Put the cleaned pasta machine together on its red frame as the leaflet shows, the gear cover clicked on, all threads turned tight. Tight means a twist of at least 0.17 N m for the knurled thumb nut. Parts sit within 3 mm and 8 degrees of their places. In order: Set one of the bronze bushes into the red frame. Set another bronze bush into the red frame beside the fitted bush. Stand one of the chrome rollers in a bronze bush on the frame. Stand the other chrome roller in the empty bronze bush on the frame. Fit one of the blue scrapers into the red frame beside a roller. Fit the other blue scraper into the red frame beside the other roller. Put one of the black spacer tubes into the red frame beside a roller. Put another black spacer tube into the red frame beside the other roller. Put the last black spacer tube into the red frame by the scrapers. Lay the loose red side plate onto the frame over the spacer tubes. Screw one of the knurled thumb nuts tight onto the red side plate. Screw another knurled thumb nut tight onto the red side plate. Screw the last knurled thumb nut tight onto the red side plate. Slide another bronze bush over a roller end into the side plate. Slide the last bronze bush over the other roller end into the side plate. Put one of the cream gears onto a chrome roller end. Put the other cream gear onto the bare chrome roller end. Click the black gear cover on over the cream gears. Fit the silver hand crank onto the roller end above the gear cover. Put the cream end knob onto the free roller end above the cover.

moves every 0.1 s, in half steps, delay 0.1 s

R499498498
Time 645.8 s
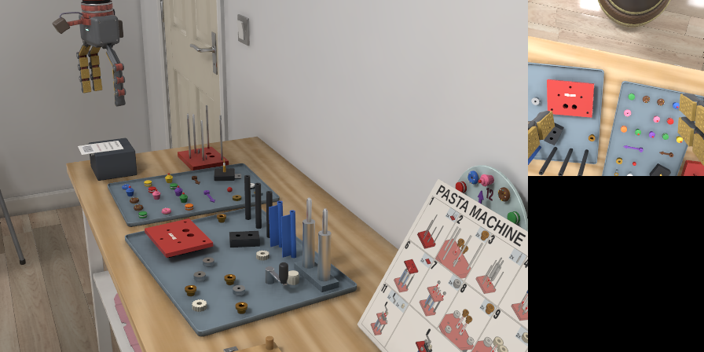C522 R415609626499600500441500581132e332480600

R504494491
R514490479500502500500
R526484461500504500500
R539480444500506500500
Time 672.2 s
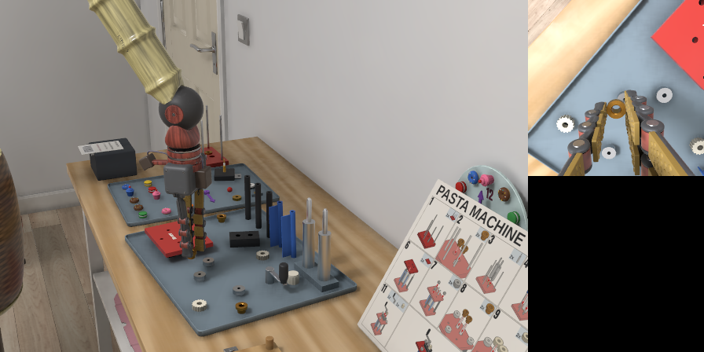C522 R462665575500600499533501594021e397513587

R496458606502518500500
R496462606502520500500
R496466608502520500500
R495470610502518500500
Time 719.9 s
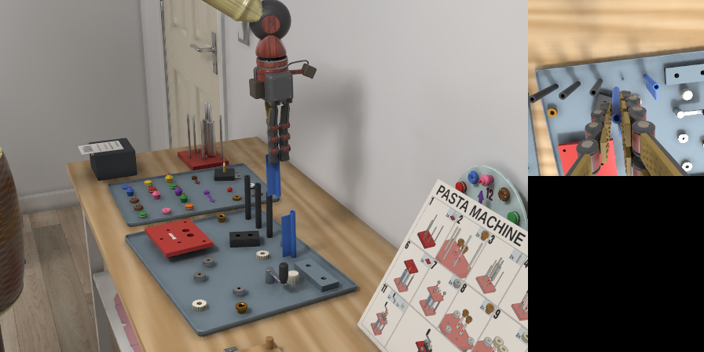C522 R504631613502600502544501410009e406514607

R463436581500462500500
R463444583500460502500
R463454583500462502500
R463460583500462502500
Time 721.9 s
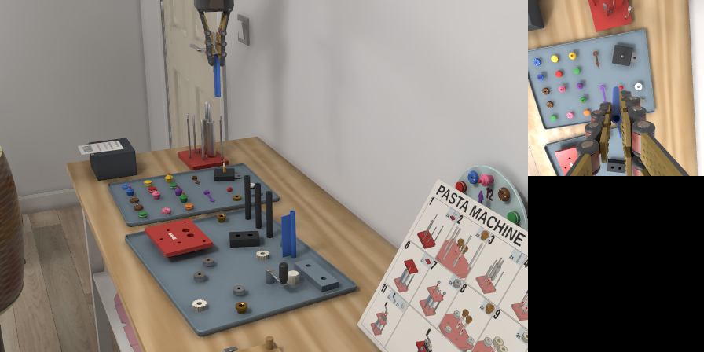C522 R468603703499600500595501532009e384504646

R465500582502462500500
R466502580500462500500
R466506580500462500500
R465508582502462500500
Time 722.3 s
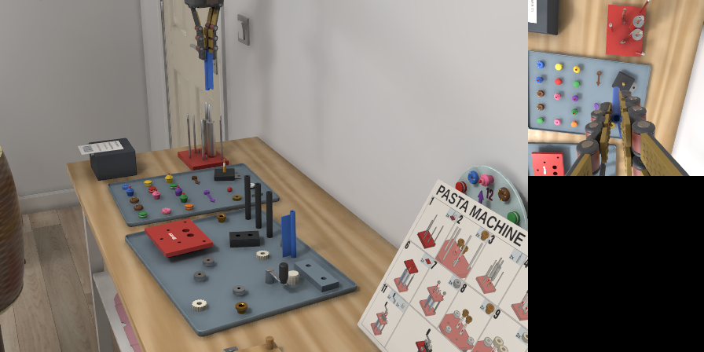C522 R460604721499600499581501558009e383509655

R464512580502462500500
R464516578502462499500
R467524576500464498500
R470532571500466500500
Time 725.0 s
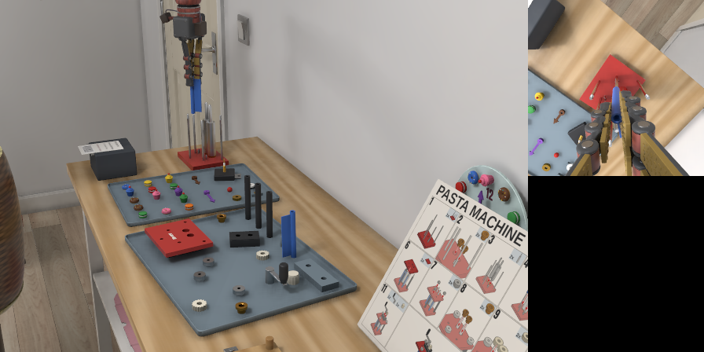C522 R448631751499600500546501589009e384527674

R497504497
R499504498
R499506496
R499506496
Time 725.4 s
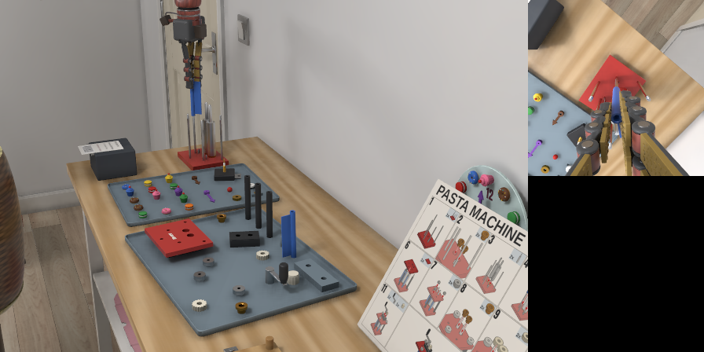C522 R448633751499600500546501589009e384528674

R499504496
hold
hold
hold
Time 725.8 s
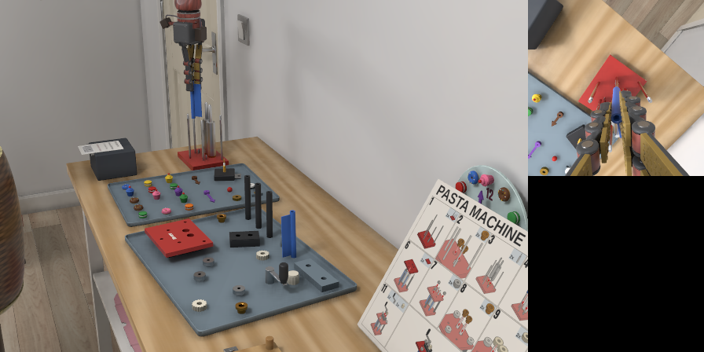C522 R448634751499600500546501589009e384529674

R499508498
R499524498
R499538496
R499544496
R499554496
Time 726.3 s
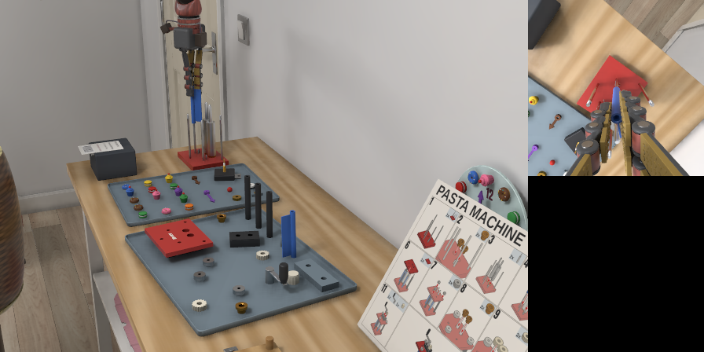C522 R448640751499600500546501589009e385532675

R499558498
R499556498
R499552496
R499544496
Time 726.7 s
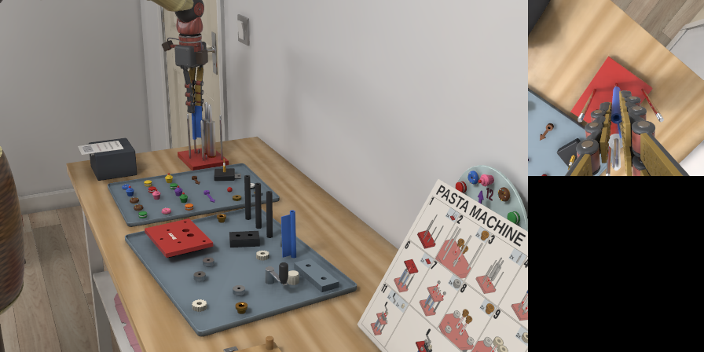C522 R448653751498600500546501589009e387539678

R499534496
R497524495
R499514498
R499506498
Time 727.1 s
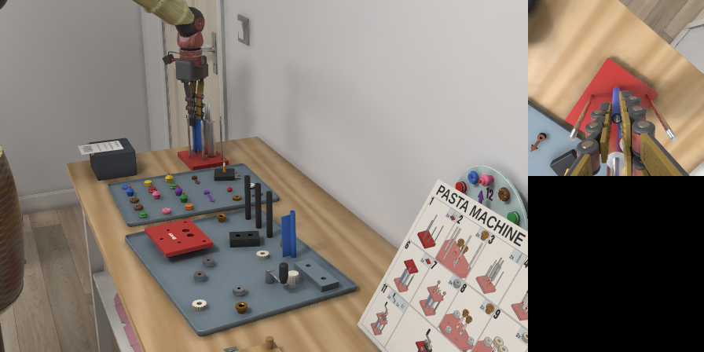C522 R448661751499600500546501589009e388542679

hold
hold
R499496498
hold
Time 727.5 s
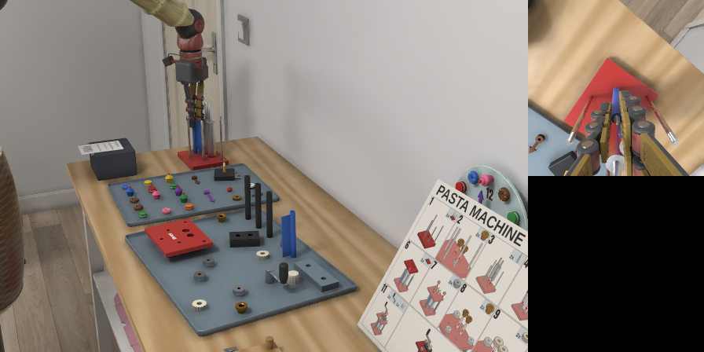C522 R448661751499600500546501589009e388542679

hold
R499496496
R499496496500500500515
hold
hold
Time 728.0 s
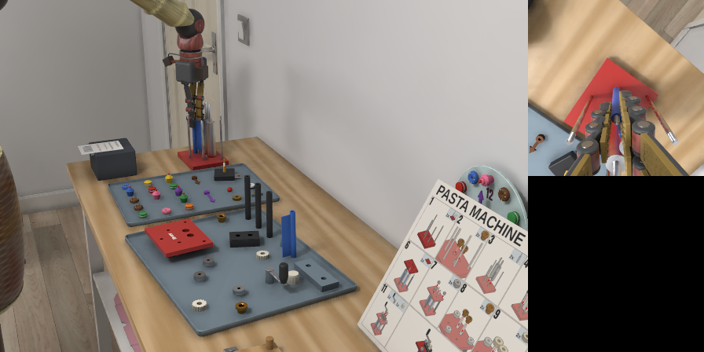C522 R448661751499600500546501589009e388542679

hold
hold
hold
hold
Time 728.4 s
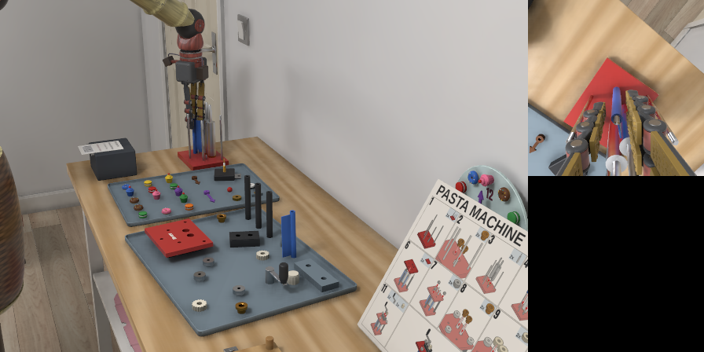C522 R448661751499600500546501589024e388542679

R499486496
R499472496
R499448496
R497428495
R499418498
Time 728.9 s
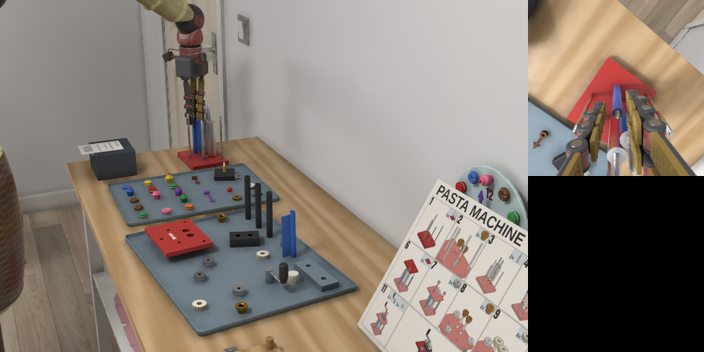C522 R448654751499600500546501589024e386537677

R499420496
R503432486500498500500
R511448474500496500500
R516464451500492500500
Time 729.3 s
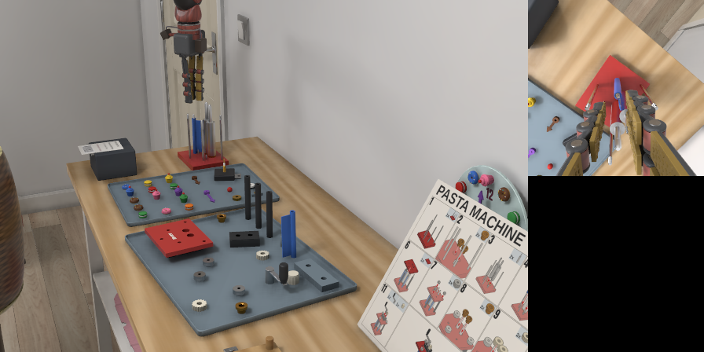C522 R449639750499600500545500589024e385529673

R525470432500486500500
R534474412500484500500
R539480401500482500500
R541488395498480500500
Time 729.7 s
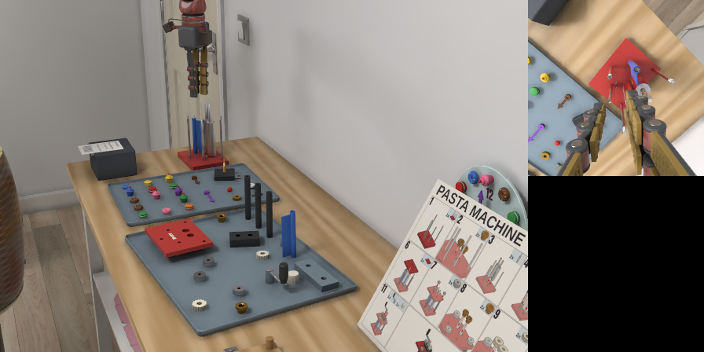C522 R455634734499600500536500593024e387520663

R543490395498480500500
R541494395498480500500
R541494395498480500500
R541496393499480498500
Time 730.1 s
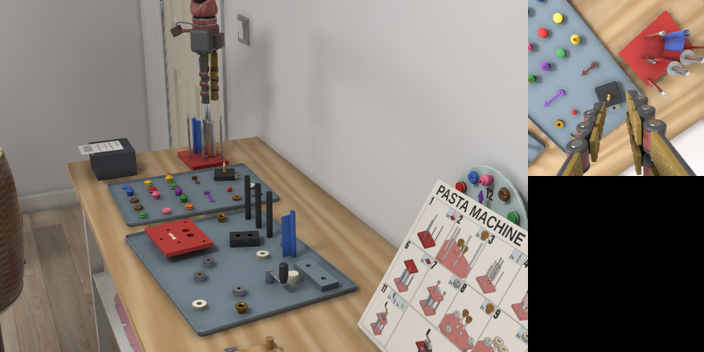C522 R464632712499600500521500598024e390515652

R543498393499480498500
R543498393498480500500
R543500395498482500500
R541502395498482500500
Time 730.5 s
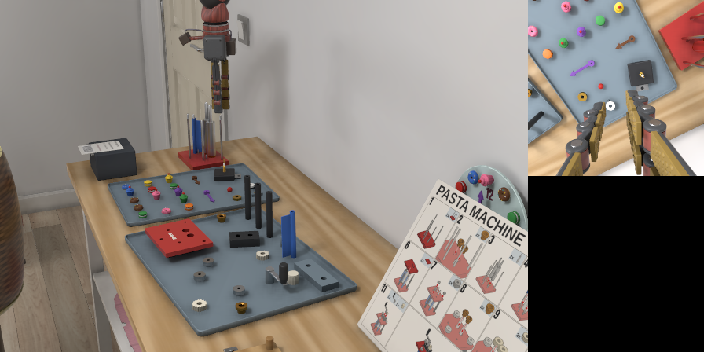C522 R473632690500600500506500600024e393512641

R539504394498480500500
R541502395499480498500
R541502395499480498500
R541504395499480498500
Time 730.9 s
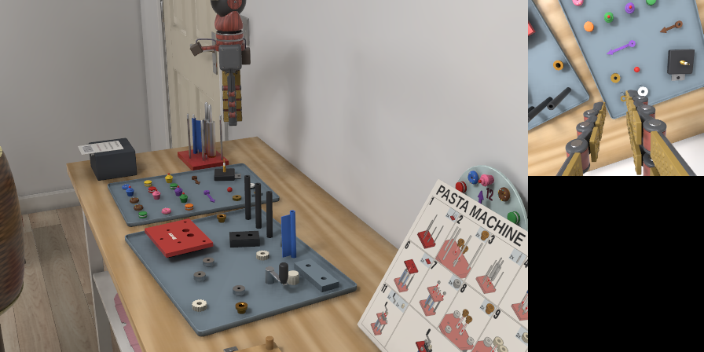C522 R482634668501600500492500600024e397512631

R540506397499480498500
R540506397499480498500
R540506397498482500500
R540508397498482500500
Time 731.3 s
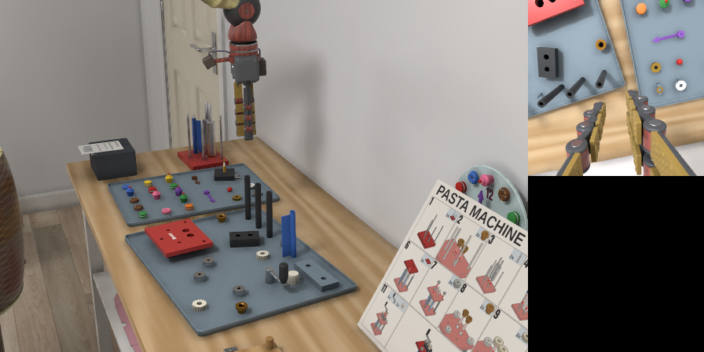C522 R492636645501600500477500597024e402514621

R540512399499480498500
R540512399499480498500
R537512400499480498500
R537512400499480498500
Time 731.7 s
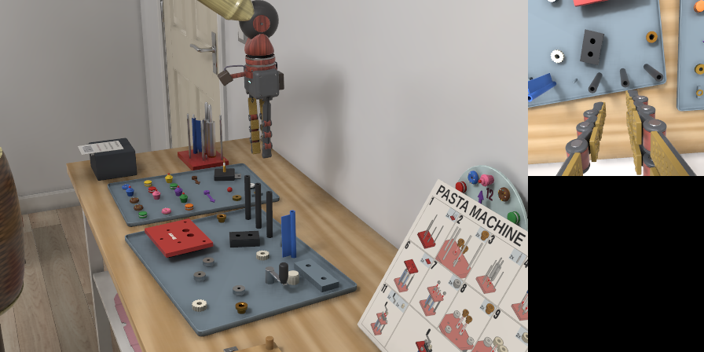C522 R501639623502600500463500593024e408518610

R537516400499482498500
R536518406499482498500
R531520417498484500500
R522524437498488500500
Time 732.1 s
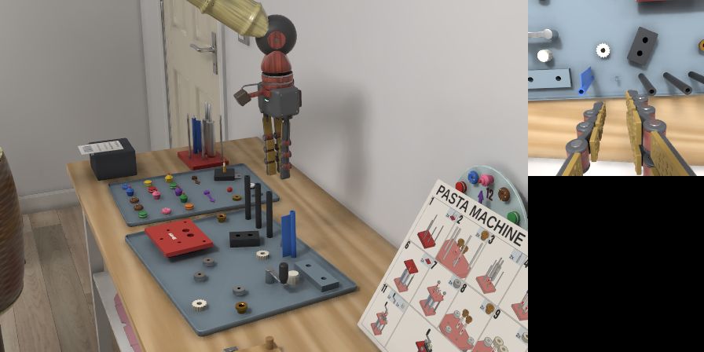C522 R509643602502600501450500587024e415526601

R515526456500492498500
R508526477
R500524492499498498500
R496516501
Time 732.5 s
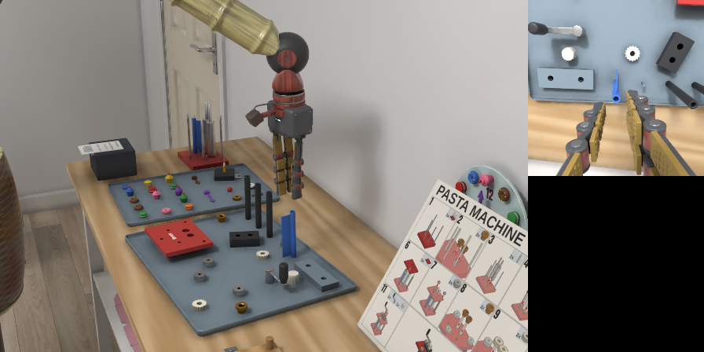C522 R513650594502600501446500584024e418531597

R497504503
hold
hold
hold
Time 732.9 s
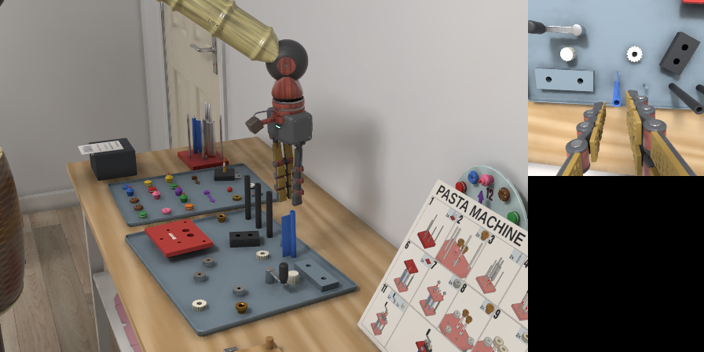C522 R513652594503600501445501584024e418531597

hold
hold
R495494505
hold
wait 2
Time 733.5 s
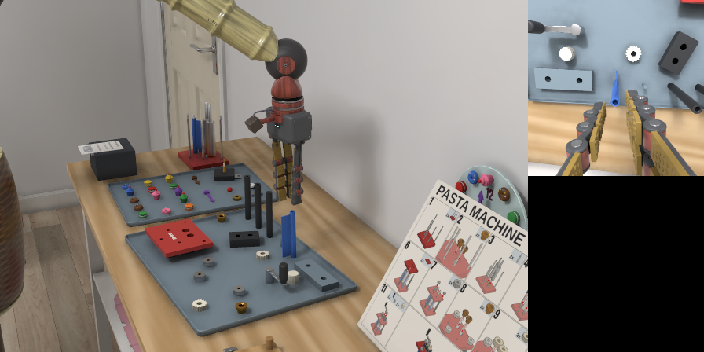C522 R513651595503600501445501584024e417531598

R496506499500498500500
R497516497502494500500
R497528497502494500500
R498532500500494498500
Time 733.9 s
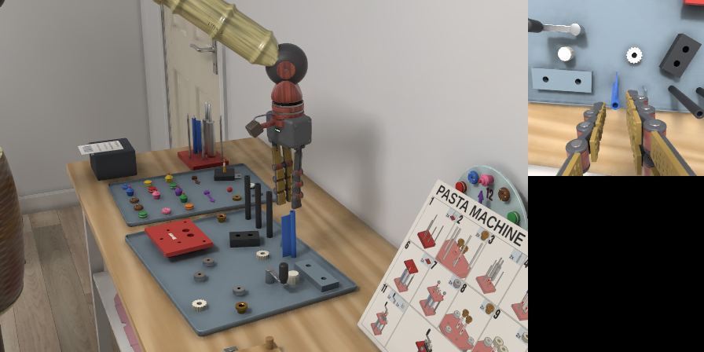C522 R513655594502600502443500582024e419533597

R498534501
R498530501
R498522501
R498516501
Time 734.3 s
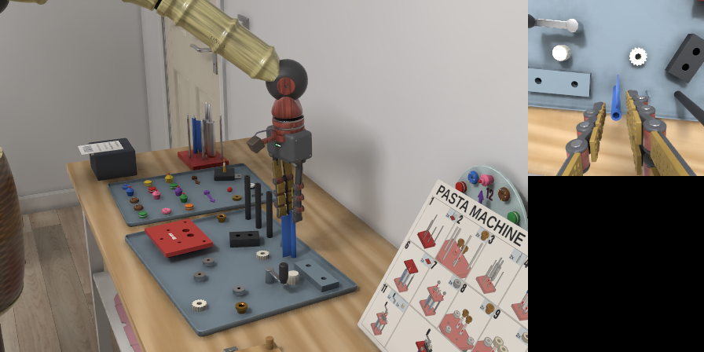C522 R513663594503600502441500581024e420537597

hold
hold
hold
hold
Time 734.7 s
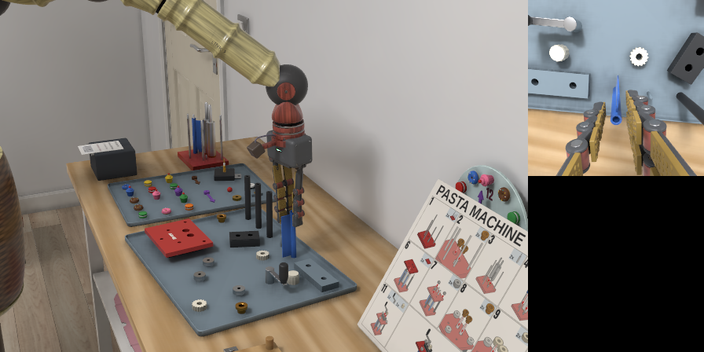C522 R513664594503600502441501581024e421538597

R496496499500500500482
hold
hold
hold
hold
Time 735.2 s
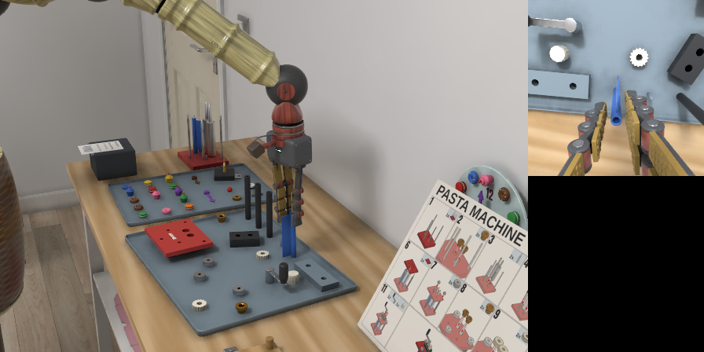C522 R513664594503600502441500581015e421538597

hold
hold
hold
R496494501
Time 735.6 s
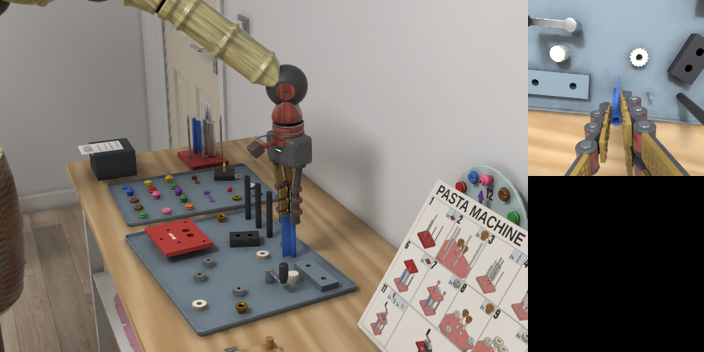C522 R513664594503600502441500581010e421538597

R496480501
R496462501
R497438503500502500500
R494422507500504500500
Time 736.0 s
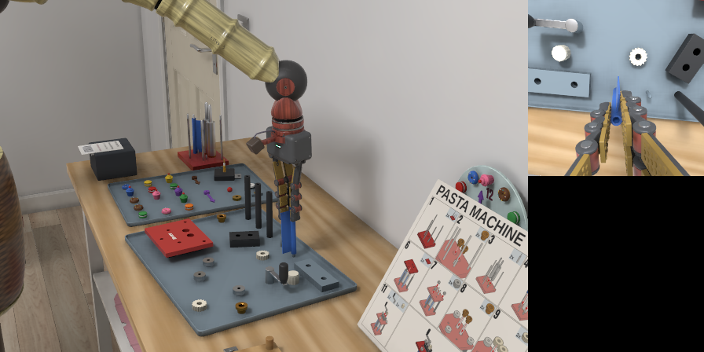C522 R513659594503600501442501581010e419534597

R489412520500510500500
R483414535500516502500
R477418552500524502500
R471424565502532500500
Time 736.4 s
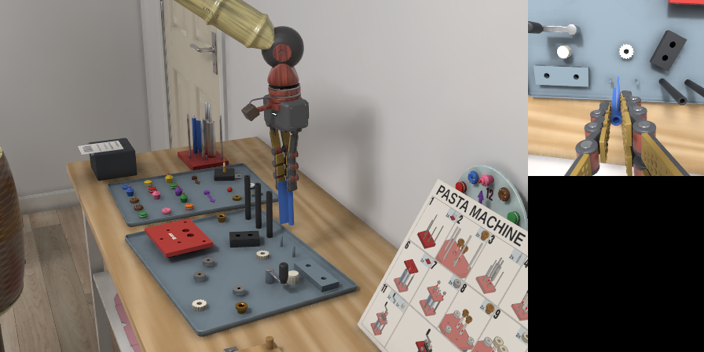C522 R511644598503600501447501585010e414525600

R467432574502536500500
R464440578501538502500
R466450578500538502500
R466458578500538502500
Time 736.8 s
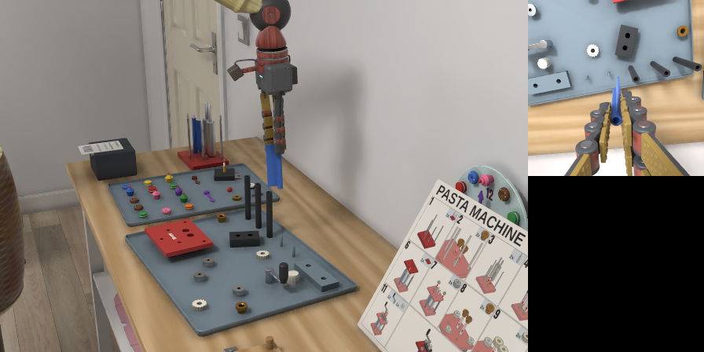C522 R504628615503600500474501597010e405513609

R466462580502538500500
R464466580502538500500
R464468578502540500500
R464472578501540502500
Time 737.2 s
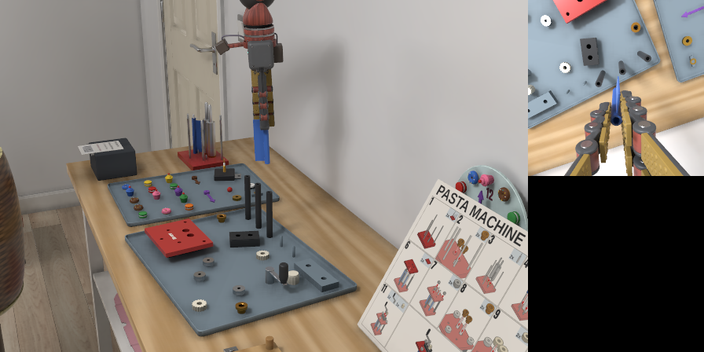C522 R498622630503600499499501600010e400509615

R466474578501538502500
R466476578502538500500
R466478578502538500500
R464480578502538500500
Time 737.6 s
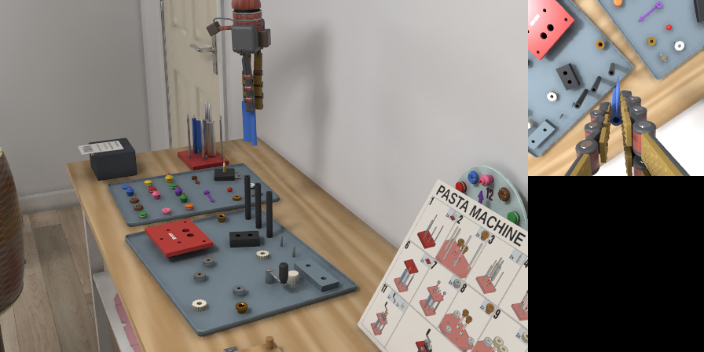C522 R491616649502600499531501595010e395505623

R464482580502538500500
R464482580502540500500
R466484578501540502500
R466484578501538502500
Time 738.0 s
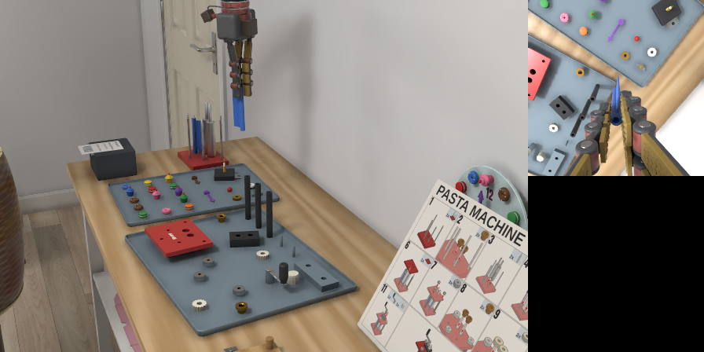C522 R483613666502600498557500582010e391504631

R466488578502538500500
R466490578502538500500
R467490576502538500500
R467492576502540500500
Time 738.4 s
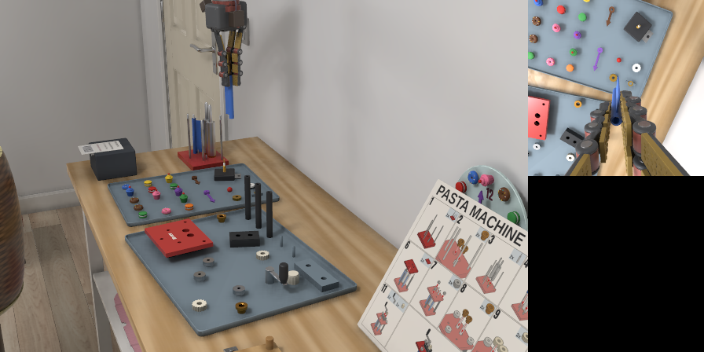C522 R477611683501600498578501562010e388505638

R465494576502540500500
R465496576502538500500
R467496576502538500500
R468498577502538500500
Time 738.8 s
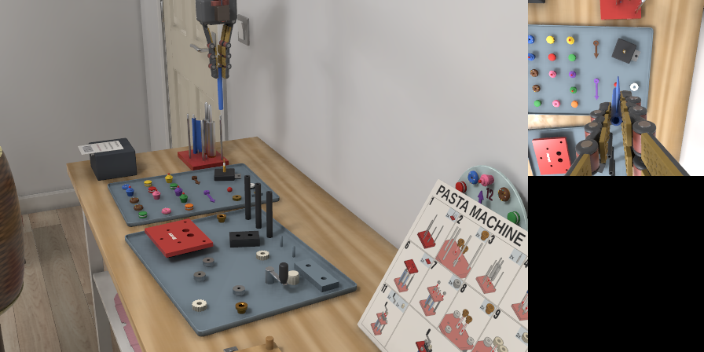C522 R471611698500600498591500541010e387506644

R468500577502538500500
R467502574502538500500
R465506574502538500500
R467506574502538500500
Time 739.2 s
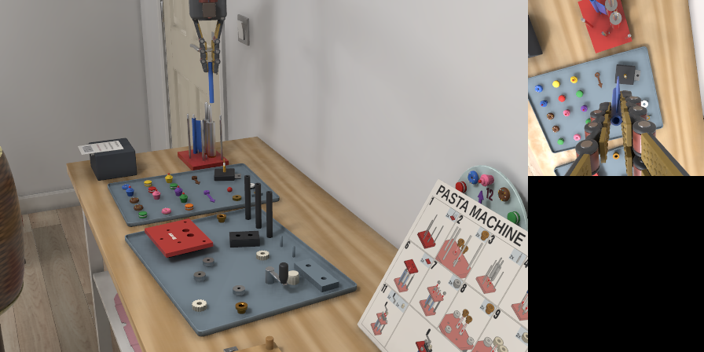C522 R463612717500600498600501510010e385511655

R470512569502536500500
R472518561502534500500
R478524548502526500500
R483528535502520500500
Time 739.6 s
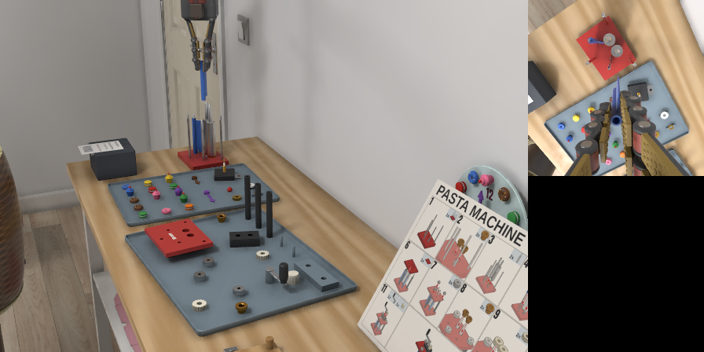C522 R457616732499600499599501483010e384516663

R491538518
R497550503
R499546498
R499532496
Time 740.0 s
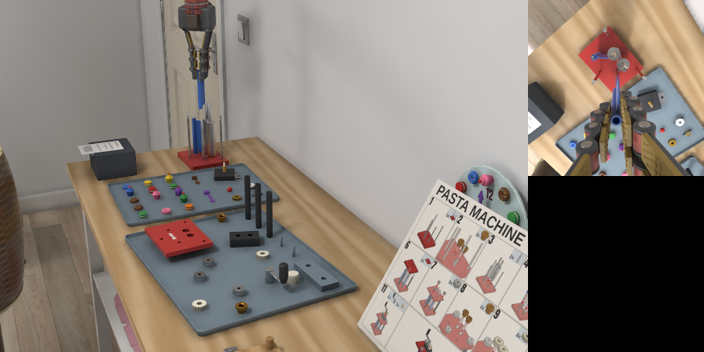C522 R455624737499600499597501477010e385520665

R499512498500502498500
hold
hold
R499496496
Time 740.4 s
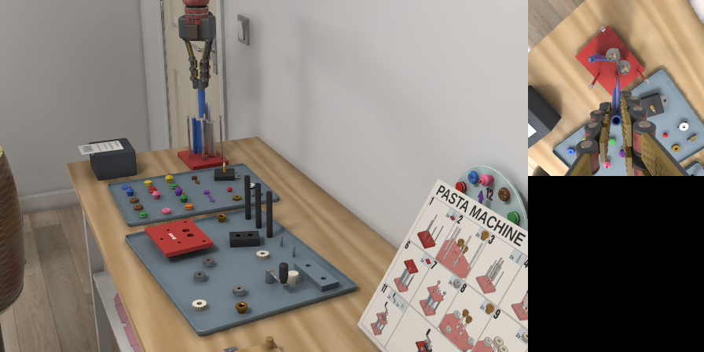C522 R455628737500600499597500476010e386521666

hold
hold
R501496494
R502496492
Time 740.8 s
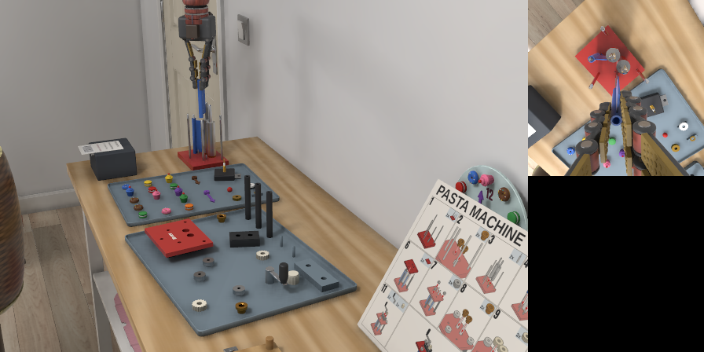C522 R455629737499600499597500476010e386521666

hold
hold
hold
hold
R499500498500498500500
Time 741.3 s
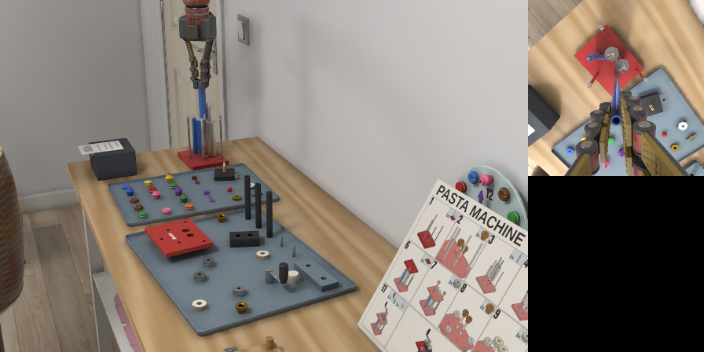C522 R456629736499600499597500476010e386521666

R499502498500496500500
R496504499
R496504499
R499506498
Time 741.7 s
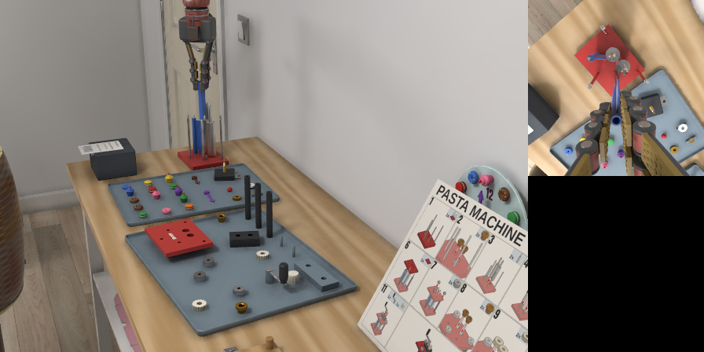C522 R455630736499600499598500478010e386522666

R499506496
R499506496
R499506496
R499508496500498500500
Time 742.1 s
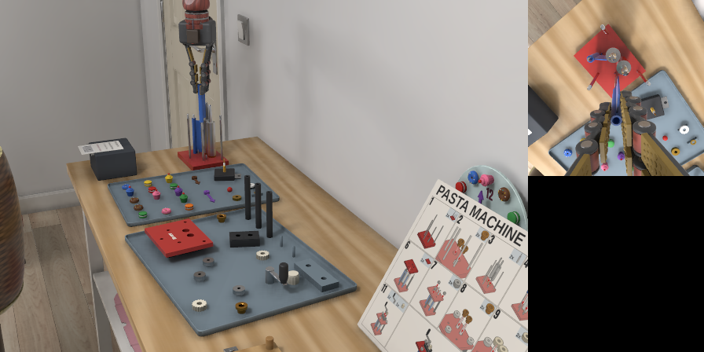C522 R455632736499600499598500478010e386523666

R499506498
R499502498
hold
hold
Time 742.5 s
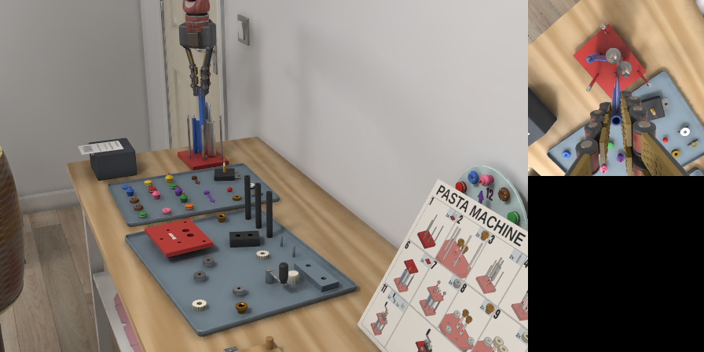C522 R455634736499600499598500479010e387524667

hold
R499498496
R499510496
R499524496
R499536498
R499544498
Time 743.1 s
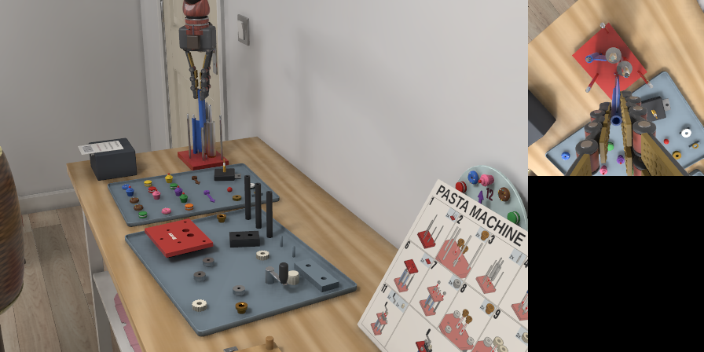C522 R455638736499600499598500479010e388526668

R499552498
R499556496
R499558496
R499552496
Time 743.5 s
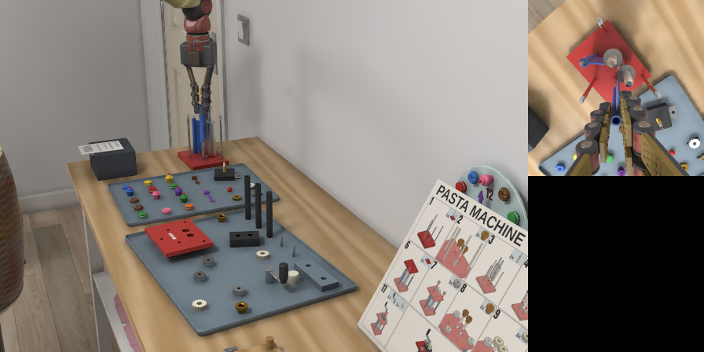C522 R455650736499600499598500479010e390532670

R499544496
R499534496
R499524498
R499514498
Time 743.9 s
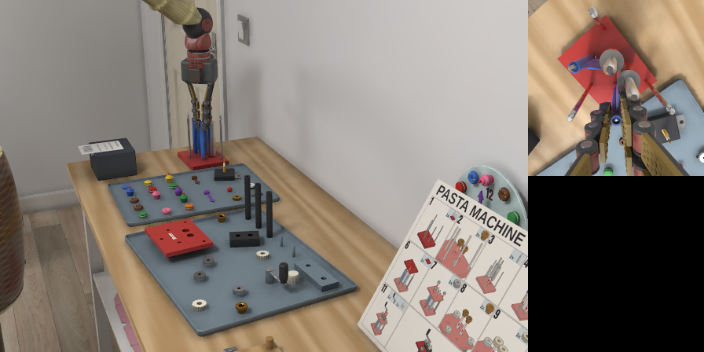C522 R455660736499600499598500479010e391537671

R499506498
hold
hold
R499496498
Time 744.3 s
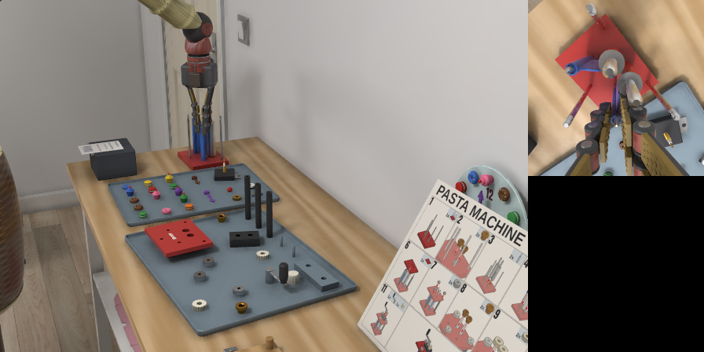C522 R455661736499600499598500479010e391537672

hold
hold
hold
R499496496500500500516
hold
